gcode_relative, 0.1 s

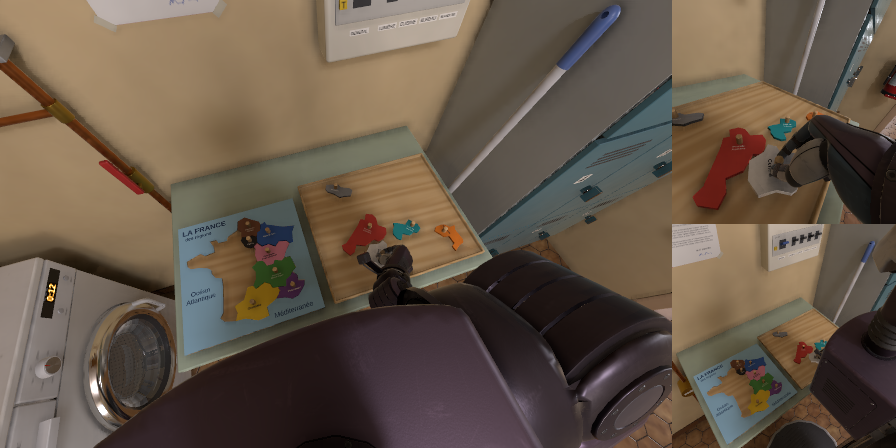R 275 -209 950, 51 14 -85, 26 -97 0, 1, tips 13 30 105, 13 50 105, 6 38 53, -8 36 47, -18 35 43. Camera 108 -24 1545, 43 -15 -89, -34 -94 0

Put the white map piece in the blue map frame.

G91 G1 X6.8 Y17.7 Z0.3 A-0.1 B0.0 C6.6 S0.0
